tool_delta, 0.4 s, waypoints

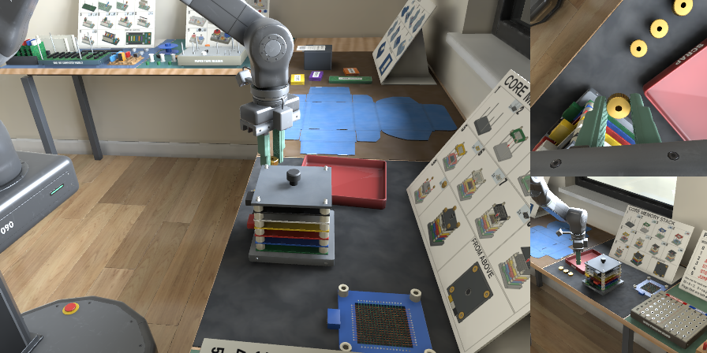R -2 392 744, -1 100 0, 76 0 66, 23. Base. Camera 1241, -2 50 86, 100 4 0

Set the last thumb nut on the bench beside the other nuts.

R515505572500500586491 B500500500
